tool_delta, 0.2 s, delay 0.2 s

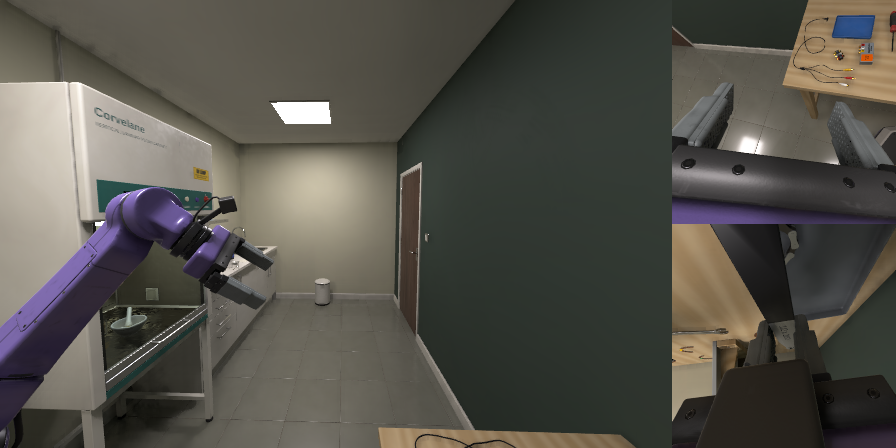R 684 608 -123, 7 79 -61, 99 0 11, 22. L -145 139 423, 70 61 36, 12 40 -91, 94. Base. Camera 704, 0 7 100, 100 0 0

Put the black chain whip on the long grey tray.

R493537580499503500478 L500500500 B500500500
